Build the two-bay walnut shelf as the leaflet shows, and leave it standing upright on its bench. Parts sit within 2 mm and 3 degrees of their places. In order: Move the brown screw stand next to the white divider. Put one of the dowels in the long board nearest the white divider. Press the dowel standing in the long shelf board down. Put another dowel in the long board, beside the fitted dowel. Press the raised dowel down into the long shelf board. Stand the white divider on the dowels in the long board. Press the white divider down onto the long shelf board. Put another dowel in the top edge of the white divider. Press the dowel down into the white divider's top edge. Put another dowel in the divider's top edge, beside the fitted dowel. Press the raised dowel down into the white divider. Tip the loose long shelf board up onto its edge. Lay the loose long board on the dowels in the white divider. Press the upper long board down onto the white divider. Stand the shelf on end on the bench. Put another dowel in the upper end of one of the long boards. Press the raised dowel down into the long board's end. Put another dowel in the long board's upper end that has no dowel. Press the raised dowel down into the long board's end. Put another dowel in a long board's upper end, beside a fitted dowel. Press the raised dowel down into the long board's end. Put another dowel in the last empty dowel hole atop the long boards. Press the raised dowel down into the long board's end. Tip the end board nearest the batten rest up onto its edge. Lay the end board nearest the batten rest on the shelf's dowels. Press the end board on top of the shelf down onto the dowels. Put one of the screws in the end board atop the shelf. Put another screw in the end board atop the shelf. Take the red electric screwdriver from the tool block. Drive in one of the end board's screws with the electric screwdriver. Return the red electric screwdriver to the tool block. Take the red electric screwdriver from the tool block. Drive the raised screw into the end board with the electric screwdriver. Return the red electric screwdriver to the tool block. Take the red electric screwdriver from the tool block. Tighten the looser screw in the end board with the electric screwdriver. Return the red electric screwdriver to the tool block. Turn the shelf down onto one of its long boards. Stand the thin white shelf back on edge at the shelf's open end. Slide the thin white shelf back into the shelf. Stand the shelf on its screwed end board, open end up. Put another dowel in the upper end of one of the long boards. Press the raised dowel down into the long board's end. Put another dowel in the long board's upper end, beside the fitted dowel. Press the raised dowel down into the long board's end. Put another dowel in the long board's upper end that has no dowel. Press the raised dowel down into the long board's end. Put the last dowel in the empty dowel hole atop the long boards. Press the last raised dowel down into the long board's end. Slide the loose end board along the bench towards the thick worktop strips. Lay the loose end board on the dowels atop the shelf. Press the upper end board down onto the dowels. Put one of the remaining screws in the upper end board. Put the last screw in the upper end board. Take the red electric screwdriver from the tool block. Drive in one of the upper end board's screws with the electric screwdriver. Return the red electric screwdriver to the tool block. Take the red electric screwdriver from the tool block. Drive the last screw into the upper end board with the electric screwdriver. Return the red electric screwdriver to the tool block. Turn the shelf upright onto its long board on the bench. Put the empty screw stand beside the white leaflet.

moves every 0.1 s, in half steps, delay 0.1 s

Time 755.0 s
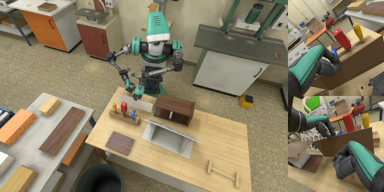C552 R492765467582548468467494406000t521544581i517548625m506544574r490540566l477539560e420760578 L495757436486597481534523591000t516462623i524451625m506451625r490457556l478459551e587718505

L508510499
hold
Lt508455471i490527484
hold
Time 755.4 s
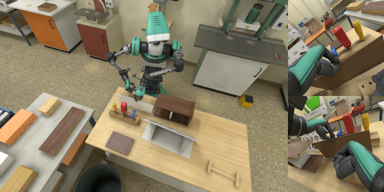C552 R492765467582548468467494406000t521544581i517548625m506544574r490540566l477539560e420760578 L496759436486597481534523591000t516462623i524451625m506451625r490457556l478459551e588719505

L502498500
L508498497
L513498494498500500500
L513498494
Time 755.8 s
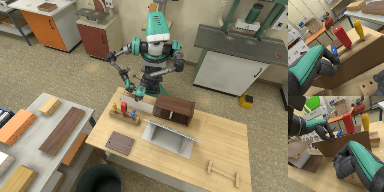C552 R492765467582548468467494406000t521544581i517548625m506544574r490540566l477539560e420760578 L497759435486597481534523591000t516462623i524451625m506451625r490457556l478459551e589719505

L508498497
L504498501498500498500
hold
L500498500498500498500
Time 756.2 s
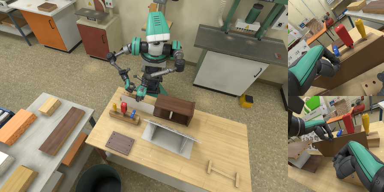C552 R492765467582548468467494406000t521544581i517548625m506544574r490540566l477539560e420760578 L498759435487597480534524591000t516462623i524451625m506451625r490457556l478459551e590719505

L500498500499500496500
L500498500
L498498500500500498500
L498498500500500498500
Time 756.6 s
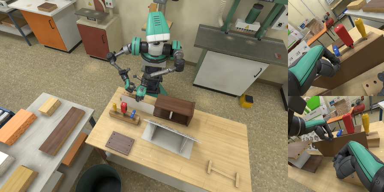C552 R492765467582548468467494406000t521544581i517548625m506544574r490540566l477539560e420760578 L498759434489597479535524591000t516462623i524451625m506451625r490457556l478459551e589718505

L498498500498500498500
L500498500499500496500
L500498500499500496500
L500496502
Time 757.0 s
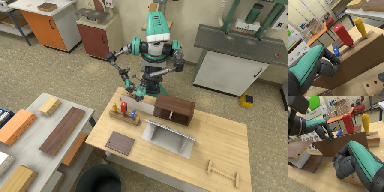C552 R492765467582548468467494406000t521544581i517548625m506544574r490540566l477539560e420760578 L498759434491597479535523591000t516462623i524451625m506451625r490457556l478459551e588718505

L500496502498500498500
L502498502499500496500
L500498502499500496500
L500498502499500496500
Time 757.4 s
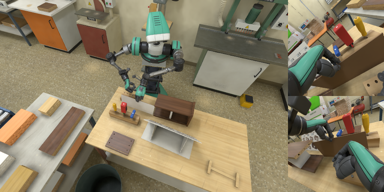C552 R492765467582548468467494406000t521544581i517548625m506544574r490540566l477539560e420760578 L498759434493597478536523590000t516462623i524451625m506451625r490457556l478459551e587718505

hold
hold
hold
L500496502501500504500
L500496502501500506500t507455471
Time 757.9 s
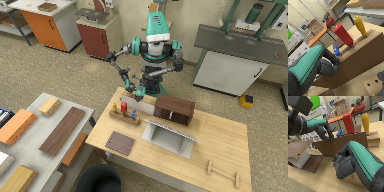C552 R492765467582548468467494406000t521544581i517548625m506544574r490540566l477539560e420760578 L498759434493597478536523591000t516462623i524451625m506451625r490457556l478459551e587718505

L500498502503500506500
L499498504503500506500
L497498504503500508500
L497498504501500508500
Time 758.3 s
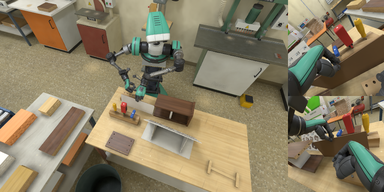C552 R492765467582548468467494406000t521544581i517548625m506544574r490540566l477539560e420760578 L497759435487597480534523591000t516462623i524451625m506451625r490457556l478459551e589718505

L494498503501500504500
L489498505
hold
hold
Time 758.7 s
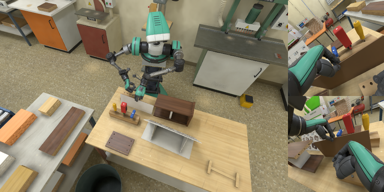C552 R492765467582548468467494406000t521544581i517548625m506544574r490540566l477539560e420760578 L496759436486597481534523591000t516462623i524451625m506451625r490457556l478459551e588719505

hold
L506500499500498500500
L512502498500496500500
L513500496
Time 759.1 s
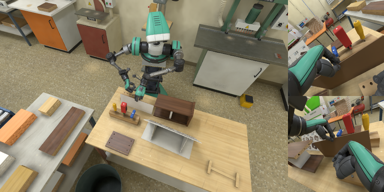C552 R492765467582548468467494406000t521544581i517548625m506544574r490540566l477539560e420760578 L497759435486597480533523592000t516462623i524451625m506451625r490457556l478459551e589719505

L508498497498498498500
L504498499
L500498500498500498500
L500498500499500496500
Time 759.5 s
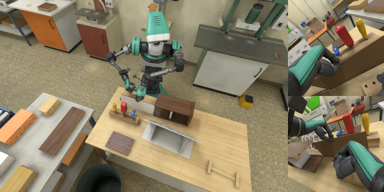C552 R492765467582548468467494406000t521544581i517548625m506544574r490540566l477539560e420760578 L498759434487597479532524592000t516462623i524451625m506451625r490457556l478459551e589719505

hold
L498498500
L498498498500500498500
hold
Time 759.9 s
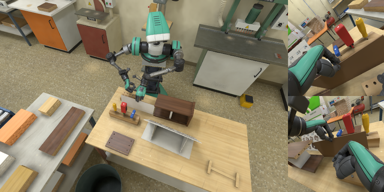C552 R492765467582548468467494406000t521544581i517548625m506544574r490540566l477539560e420760578 L498759434489597479533523592000t516462623i524451625m506451625r490457556l478459551e588718505

L500498500498500498500
L500498500499500496500
L500498500499500496500
L500498502498500498500
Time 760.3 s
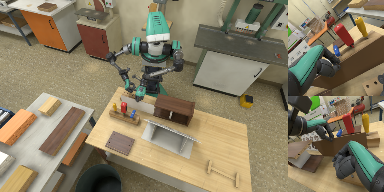C552 R492765467582548468467494406000t521544581i517548625m506544574r490540566l477539560e420760578 L498759434492597478533523591000t516462623i524451625m506451625r490457556l478459551e587718505

L500498502498500498500
L500498502499500496500
L500498502499500496500
hold
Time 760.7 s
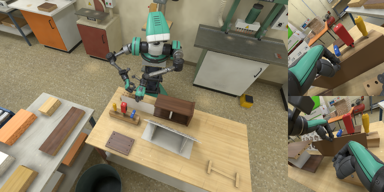C552 R492765467582548468467494406000t521544581i517548625m506544574r490540566l477539560e420760578 L498759434494597477534523591000t516462623i524451625m506451625r490457556l478459551e586718505

hold
L500498502500500498500
L500498502502500498500
hold
hold
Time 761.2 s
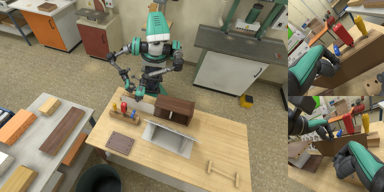C552 R492765467582548468467494406000t521544581i517548625m506544574r490540566l477539560e420760578 L498759434495597478534522591000t516462623i524451625m506451625r490457556l478459551e586718505

hold
L502500500498500498500
hold
L502502500498500498500
